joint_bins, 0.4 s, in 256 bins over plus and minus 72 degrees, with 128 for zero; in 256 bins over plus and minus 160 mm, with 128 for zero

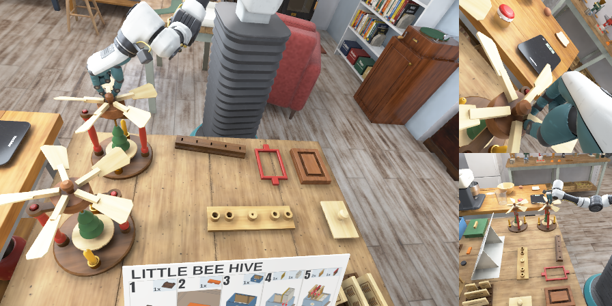R joints 47 31 61 -15 -93 56, 514 -603 254, -6 -6 -100, 16 -99 5, 1, tips 16 35 124, 16 57 126, 6 45 62, -10 43 56, -22 42 51. Torso joints 396. Base. Camera 1149 -486 714, -61 28 -74, 24 96 17

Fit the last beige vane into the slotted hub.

129 128 127 127 128 125 0 128 128 128 128 128 128 128 128 128 128 128 128 128 128 128 128 128 128 128
